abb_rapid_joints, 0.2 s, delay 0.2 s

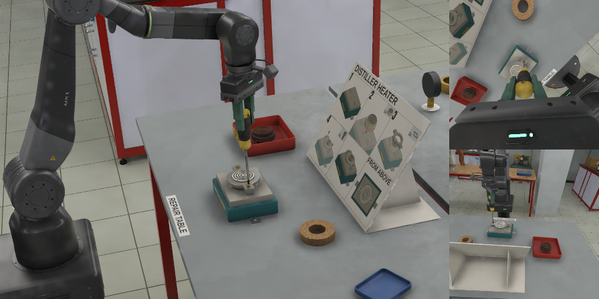R joints -10 28 75 0 77 -120, 562 22 252, 0 0 -100, -76 -64 0, 31. Torso joints 421. Base. Camera 162 -1527 1007, 19 87 -46, 96 -25 -7
MoveAbsJ [-10.1,27.9,74.9,-0.3,76.9,-120.0], vmax, fine, tool0;
g_MoveTo 31.0;
Set_torso [421.0];
Set_base [0.0,0.0,0.0];

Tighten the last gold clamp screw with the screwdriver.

MoveAbsJ [-9.7,28.0,75.4,0.3,76.6,-64.8], vmax, fine, tool0;
g_MoveTo 0.0;
Set_base [0.0,0.1,0.0];
